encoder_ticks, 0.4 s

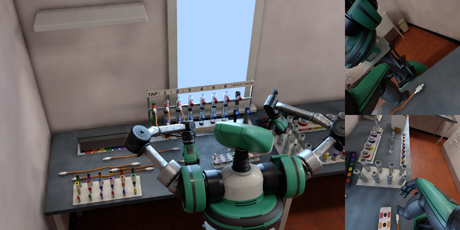R joints 152 65 -124 120 -86 105 -14, 456 -307 236, 35 19 -92, -35 -88 -32, 29, tips 15 25 125, 24 69 125, 6 69 126, -10 40 66, -21 39 59. L joints 133 41 -126 111 -43 88 50, 369 155 121, 4 -3 -100, 100 -4 4, 29, tips 15 -25 124, 24 -69 125, 6 -69 125, -10 -40 66, -21 -39 59. Torso joints 175. Base. Camera -948 426 1520, 78 -12 -62, -16 -99 -2
3776,2790,639,3419,1073,3246,1885,29,15,25,125,24,69,125,6,69,126,-10,40,66,-21,39,59,3563,2513,609,3311,1554,3051,2620,29,15,-25,124,24,-69,125,6,-69,125,-10,-40,66,-21,-39,59,175,0,0,2048

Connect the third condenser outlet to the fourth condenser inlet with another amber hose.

3779,2790,641,3418,1075,3248,1884,29,15,25,125,24,69,126,6,68,126,-10,40,66,-21,39,59,3430,2534,625,3279,1502,2981,2727,29,15,-24,124,24,-70,125,6,-69,125,-10,-40,66,-21,-39,59,174,0,0,2048
